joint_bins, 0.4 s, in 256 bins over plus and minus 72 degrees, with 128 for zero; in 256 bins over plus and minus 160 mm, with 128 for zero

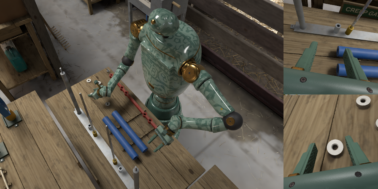R joints 15 14 -27 81 -2 -105 -49, 450 -354 49, 28 -73 -62, -94 -35 0, 56. L joints 44 85 -83 135 3 -54 -73, 408 331 227, 78 -8 -62, -10 -100 0, 52. Torso joints 329. Base. Camera 779 697 1443, -36 -46 -81, -79 61 1

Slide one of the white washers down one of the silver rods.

131 129 124 115 125 139 132 129 128 128 128 128 128 128 128 119 128 128 128 128
